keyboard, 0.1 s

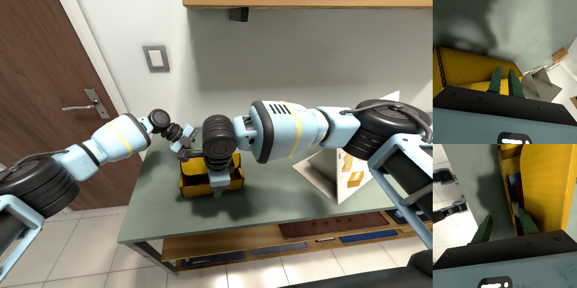R -2 399 253, -3 100 8, -16 -9 98, 55. L -55 422 417, 72 70 -2, 58 -58 58, 16. Base. Head -7 42. Camera 486, 0 67 74, 100 0 0

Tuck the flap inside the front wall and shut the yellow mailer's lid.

-
